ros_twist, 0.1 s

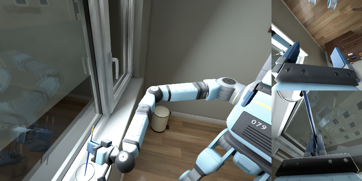R 819 -412 187, 51 -85 -16, 77 36 53, 8. L 429 -56 493, 0 0 -100, 0 100 0, 94. Camera 855 -43 702, -47 -69 -55, -84 54 5

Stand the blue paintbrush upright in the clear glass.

right_twist: {linear: {x: 0.027, y: 0.026, z: -0.146}, angular: {x: 0.00, y: 0.00, z: 0.00}}
right_gripper: {position: 0.000}
left_twist: {linear: {x: 0.000, y: 0.001, z: 0.000}, angular: {x: 0.00, y: 0.00, z: 0.00}}
left_gripper: {position: 0.094}
